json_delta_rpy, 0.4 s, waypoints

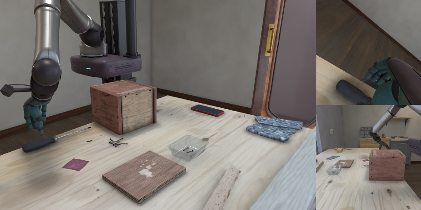R 496 247 72, 0 0 -100, -6 -100 0, 52, tips 15 13 125, 21 80 126, 4 80 125, -12 81 122, -27 83 109. Camera 825 1052 422, -73 -60 -32, -64 77 0

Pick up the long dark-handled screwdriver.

{"arm": {"position": {"x": -0.6, "y": 0.5, "z": -52.8}, "rotation": {"roll": 0.3, "pitch": -0.4, "yaw": 0.5}, "thumb": {"thumb_x": 0.1, "thumb_y": -0.3, "thumb_z": 0.0}, "index": {"index_x": 0.0, "index_y": -0.1, "index_z": 0.0}, "middle": {"middle_x": 0.0, "middle_y": 0.5, "middle_z": 0.2}, "little": {"little_x": 0.2, "little_y": -0.5, "little_z": 0.0}}}
